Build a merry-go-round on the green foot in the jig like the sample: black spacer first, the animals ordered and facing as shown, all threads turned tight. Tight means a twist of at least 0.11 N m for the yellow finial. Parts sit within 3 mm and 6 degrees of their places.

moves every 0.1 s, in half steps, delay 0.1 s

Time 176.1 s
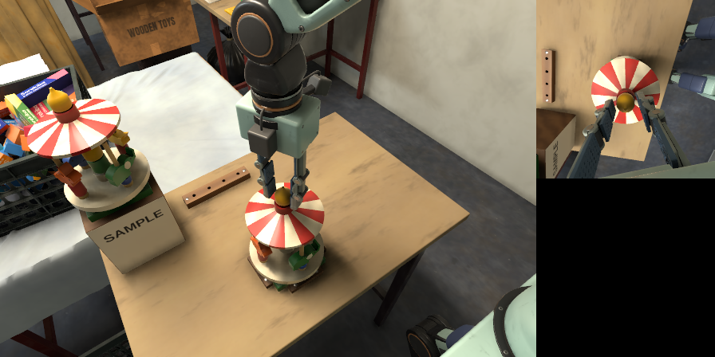C548 R500608338501600500589499454040e561489296

R500500500500502500500
R500500500498520501500
R498500501498538501500
R498500501500560500500
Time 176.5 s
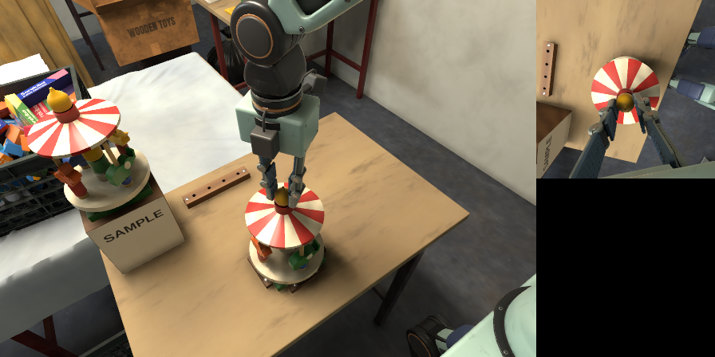C548 R500608338501600500586499449028e561489296

R498500501500580500500
R498500501500594500500
R498500501500602500500
R501500502500604500500
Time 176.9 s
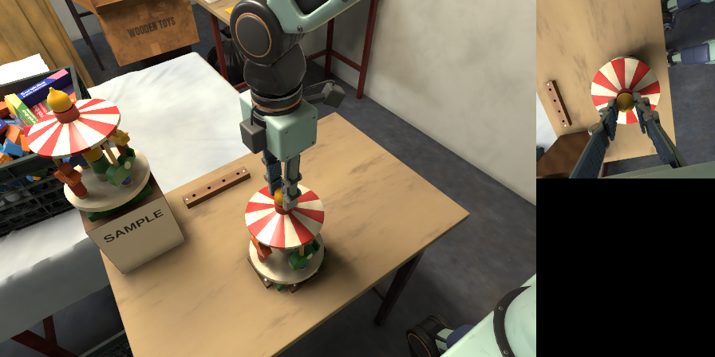C548 R500608338501600500541499409028e559490296

R501500502501604502500
R501500502501606502500
R501500502500608500500
R501500502500606500500
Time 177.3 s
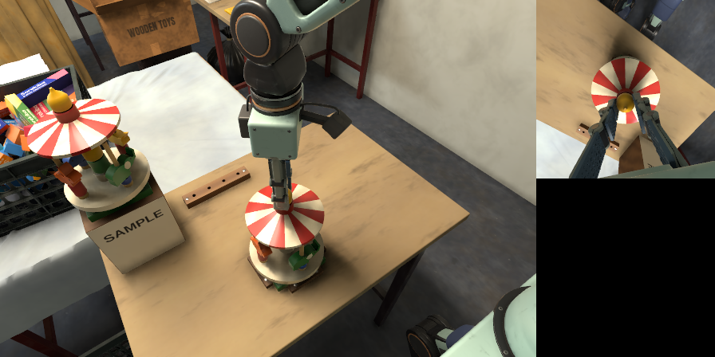C548 R500608338501600500464500407028e558490294

R501500502500604500500e493500488
R501500502501604502500
R500500500500604500500
R502500499501606502500
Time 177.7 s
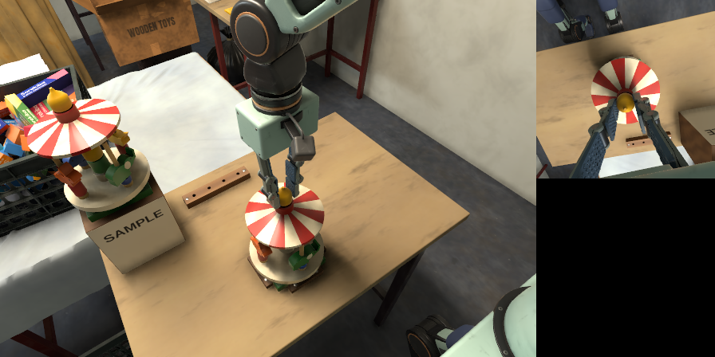C548 R500608339501600500409501459028e557490292

R502500499501604502500
R502500499501604502500
R500500500498608501500
R500500500499606503500
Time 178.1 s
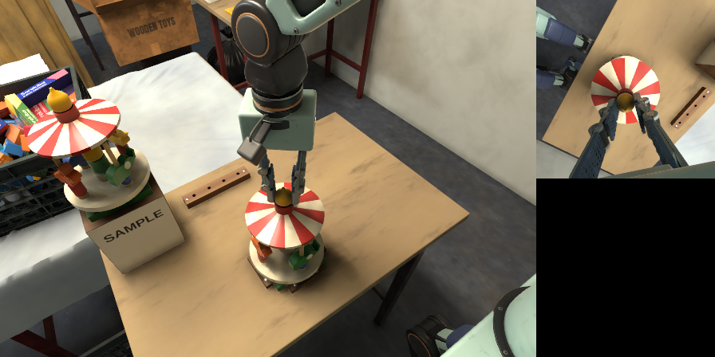C548 R500608339501600500407501536028e556490291

R502500499501602502500
R501500497500600500500
R499500498500596500500
R499500498500580500500
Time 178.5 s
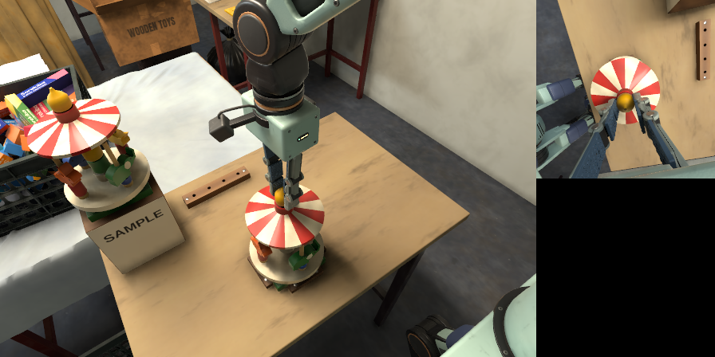C548 R500608338501600499457501590028e555490290

R499500498501560502500
R500500500500540500500
R500500500500528500500
hold
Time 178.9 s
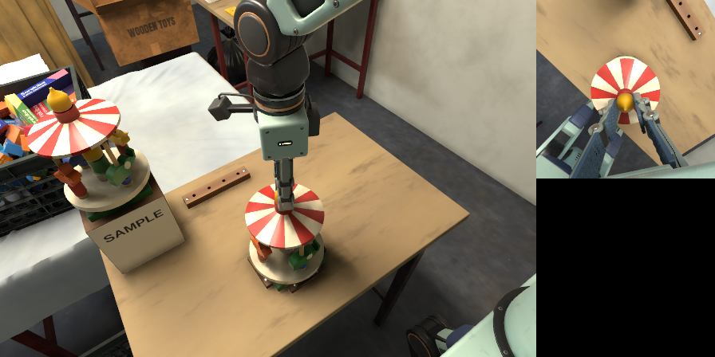C548 R500608338501600499495501600028e555490289

hold
R500500500500504500500
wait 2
R500500500500502500522
R500498500
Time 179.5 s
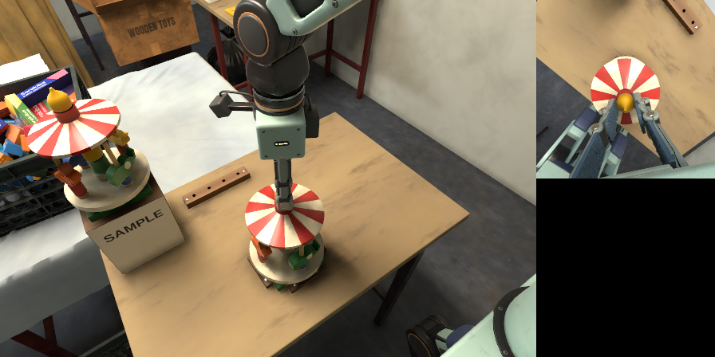C548 R500608338500600500499500600028e555490289

R500486500
R500470500
R502458499
R503454501
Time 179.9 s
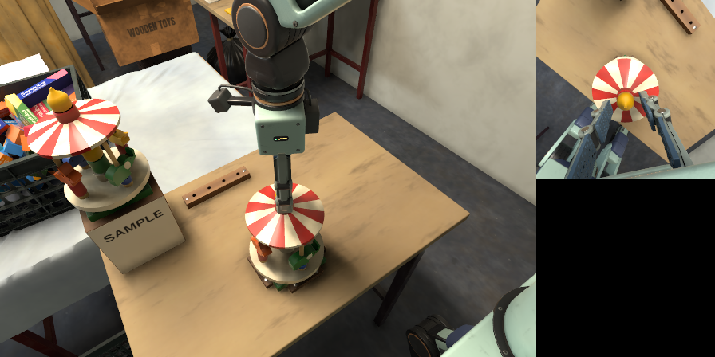C548 R500604338500600500499500600050e558489288

R515458510500498500500
R531468519500494500520
R551478531500484500500
R566484541500474500500
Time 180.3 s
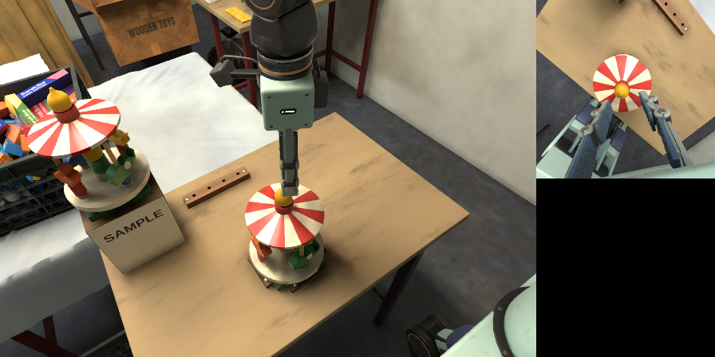C548 R505596341500600500496500600058e564487287

R574492546499470498500
R574498546499468498500
R569502542500472500500
R562504539502478499500
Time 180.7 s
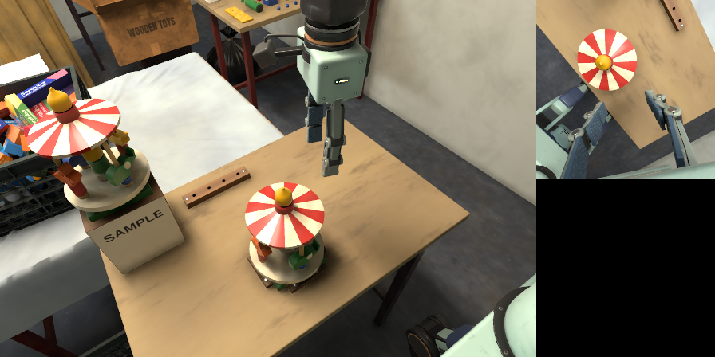C548 R520594351500600499474501596070e569487288

R549508530502486499500
R532510521
R515506510
hold
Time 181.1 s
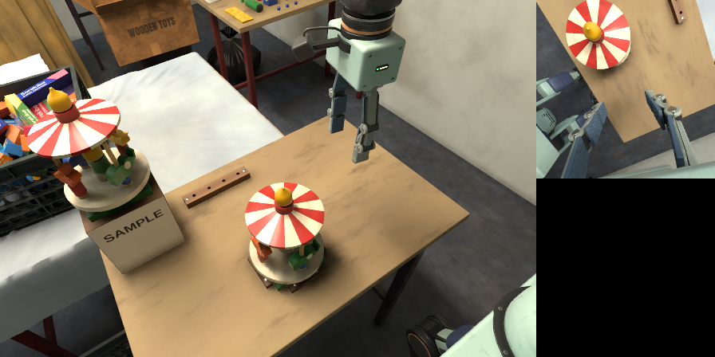C548 R530596357500600499466500594070e570487289

R500500500
hold
hold
hold
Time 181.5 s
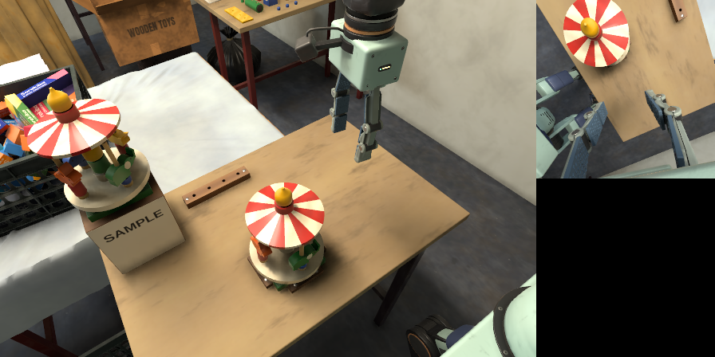C548 R530596357500600500466500594070e570487289

hold
hold
hold
hold
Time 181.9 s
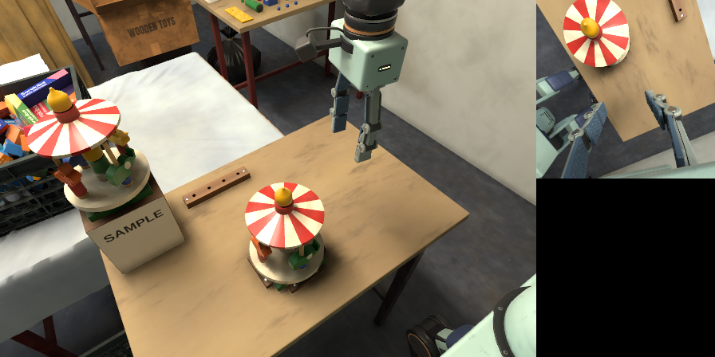C548 R530596357500600500466500594070e570487289

hold
hold
hold
hold
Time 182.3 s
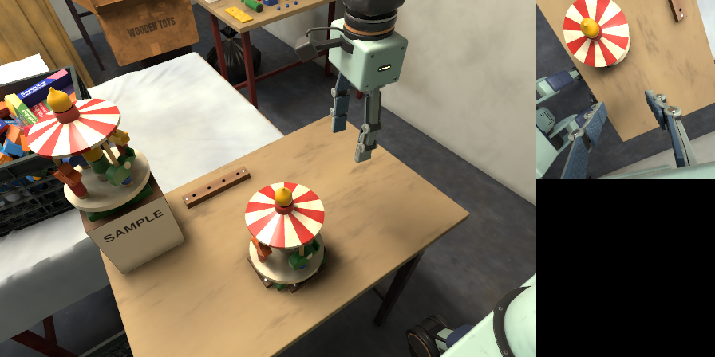C548 R530596357500600500466500594070e570487289

done
